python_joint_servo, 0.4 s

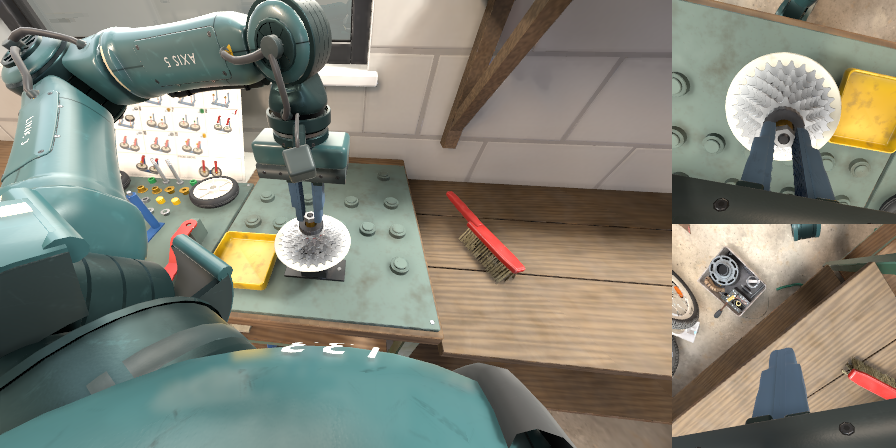R joints 134 62 -109 117 -63 99 -127, 361 -268 194, 0 0 -100, 0 100 0, 0. L joints 121 63 -93 134 -63 98 -82, 292 221 156, 0 0 -100, -44 90 0, 17. Torso joints 291. Base. Head 33 45. Camera 97 44 391, 59 39 -71, 55 -84 0
right.servo_j([2.340, 1.082, -1.900, 2.035, -1.099, 1.736, -2.211])
right.gripper.move(0.000)
left.servo_j([2.106, 1.106, -1.625, 2.341, -1.098, 1.709, -1.425])
left.gripper.move(0.017)
torso.move(0.291)
base.move(0.000, 0.000, 0.000)
head.move(0.580, 0.786)

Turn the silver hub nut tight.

right.servo_j([2.338, 1.083, -1.901, 2.037, -1.101, 1.734, -2.211])
left.servo_j([2.090, 1.106, -1.610, 2.342, -1.103, 1.714, -1.713])
left.gripper.move(0.007)
torso.move(0.292)
head.move(0.577, 0.786)
